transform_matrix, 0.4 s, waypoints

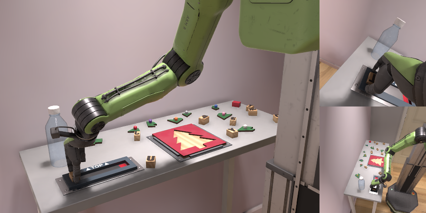R 319 -471 33, 12 3 -99, -6 -100 -4, 31, tips 15 15 124, 15 79 126, 6 43 74, -10 40 65. Base. Camera 500 317 491, -48 -81 -33, -86 52 -3
matrix: 0.991 -0.056 0.123 0.319 -0.060 -0.998 0.029 -0.471 0.121 -0.036 -0.992 0.033; gripper: 0.031; thumb: 0.015 0.015 0.124; index: 0.015 0.079 0.126; middle: 0.006 0.043 0.074; ring: -0.010 0.040 0.065
base: 0.000 0.000 0.000

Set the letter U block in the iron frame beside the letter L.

matrix: 0.987 -0.107 0.118 0.305 -0.107 -0.994 -0.006 -0.466 0.118 -0.006 -0.993 0.058
